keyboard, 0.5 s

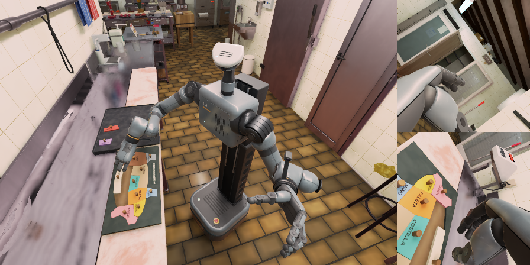R -376 726 581, -45 89 4, -13 -2 -99, 25, tips 17 26 124, 25 67 125, 6 67 125, -13 40 67. L 160 438 188, -88 -17 -44, -46 12 88, 96, tips 17 13 122, 29 -106 123, 6 -107 125, -18 -107 121. Base. Camera 874, -1 66 75, 100 1 0

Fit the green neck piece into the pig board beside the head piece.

R> a18 r15 w119 k1 q13 j1
